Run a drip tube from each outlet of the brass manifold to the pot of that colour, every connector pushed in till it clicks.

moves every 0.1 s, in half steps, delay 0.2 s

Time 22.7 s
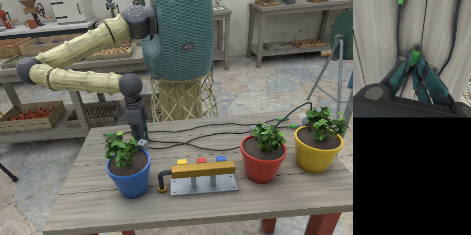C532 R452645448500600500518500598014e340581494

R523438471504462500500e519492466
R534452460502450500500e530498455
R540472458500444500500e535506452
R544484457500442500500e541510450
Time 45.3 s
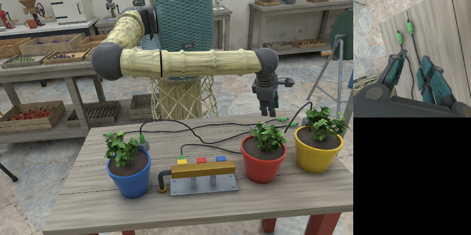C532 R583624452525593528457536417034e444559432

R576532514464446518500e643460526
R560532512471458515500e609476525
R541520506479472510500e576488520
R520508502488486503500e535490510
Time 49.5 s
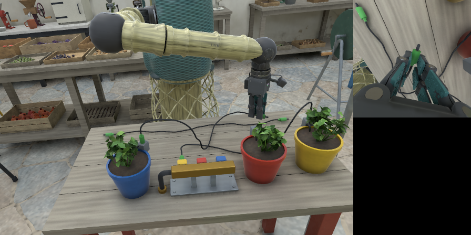C532 R562622443500600500438500422014e448538433

R396510428502562502500e401502514
R401516422500560500500e411504517
R409522419498558500500e419506518
R418520422498556500500e431508517
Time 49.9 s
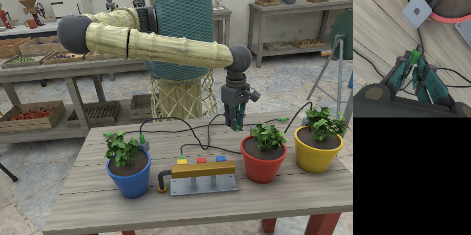C532 R539623429500600502409501458014e424537435

R436518440498544502500e451508513
R456512458498530500500e467506509
R480508480498516500500
hold
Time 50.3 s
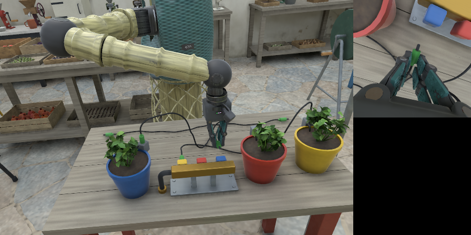C532 R523627413500600500400500493014e409539439

hold
hold
R500498500
hold
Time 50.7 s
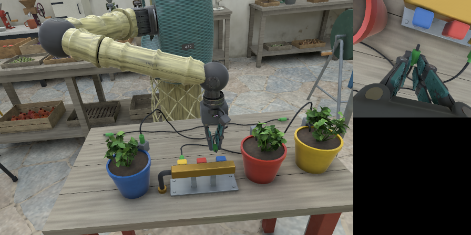C532 R522628412500600500400500498014e407539439

hold
R502498500
hold
hold
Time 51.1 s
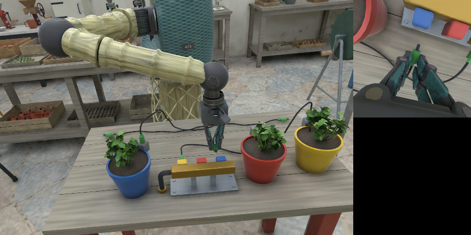C532 R521628412500600500400500498014e407539439

R500500500
hold
hold
R505496487506500501500
R509494475512500501500
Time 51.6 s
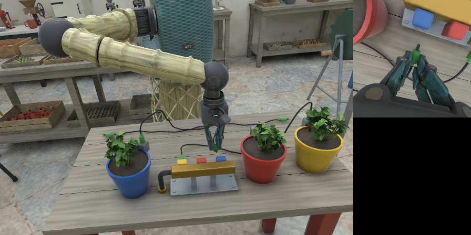C532 R522628412500600500400500498014e407539439

R509498473
R506504479
R503506486500500500500e506510497
R503508490e504514498
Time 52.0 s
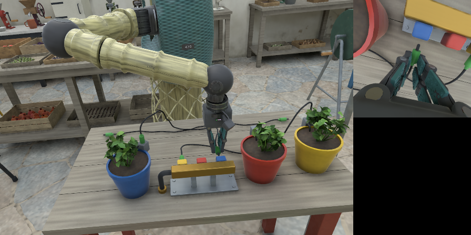C532 R523627407500600506400500498014e410540438

R503510490
R501506492
R499504492
R499504488
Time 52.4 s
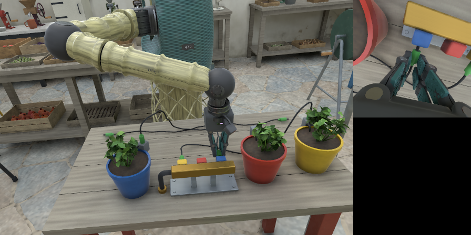C532 R524629405500600506400500498014e412542438

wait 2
R499504492
hold
R499504490
R500500484
R499498474
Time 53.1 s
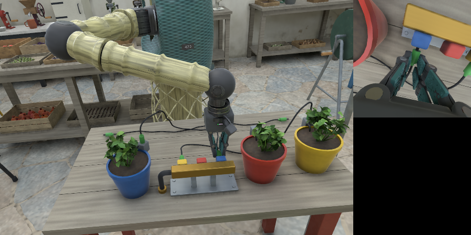C532 R524629404500600506400500497014e412542438

R501498470
R500498464
hold
hold
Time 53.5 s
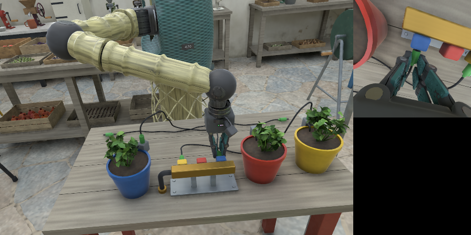C532 R524628403500600508400500497014e413542437

R499498474
hold
R500498476
R500498484e496504500
R499498492e490498503
